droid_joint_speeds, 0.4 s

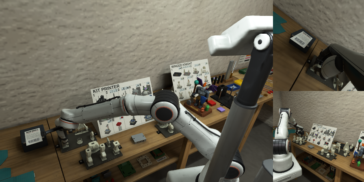R joints -67 46 69 -58 53 61, 454 684 61, 5 1 -100, 95 30 6, 6, tips 22 53 176, 34 80 177, 8 80 177, -14 59 80, -31 59 73. Torso joints 441. Base. Camera -382 518 853, 83 -22 -51, -22 -97 6

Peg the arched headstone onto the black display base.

[0.00, -0.01, -0.01, 0.01, 0.02, -0.02, 1.00, 0.000, 0.000, 0.000, 0.000, 0.000, 0.000, 0.000, 0.000, 0.000, 0.000, 0.000, 0.000, 0.000, 0.000, 0.000, 0.000, 0.000, 0.000, 0.000]
